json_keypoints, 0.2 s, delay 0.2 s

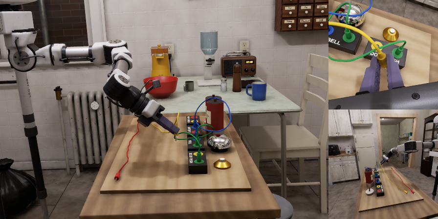R 861 -246 136, 74 17 -65, 48 -81 34, 13. Camera 1022 -1301 496, -17 95 -26, 99 16 -4
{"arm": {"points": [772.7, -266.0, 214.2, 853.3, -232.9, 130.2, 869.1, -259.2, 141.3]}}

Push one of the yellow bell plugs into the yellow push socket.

{"arm": {"points": [811.6, -250.7, 174.4, 906.4, -212.4, 110.7, 912.6, -231.7, 111.6]}}
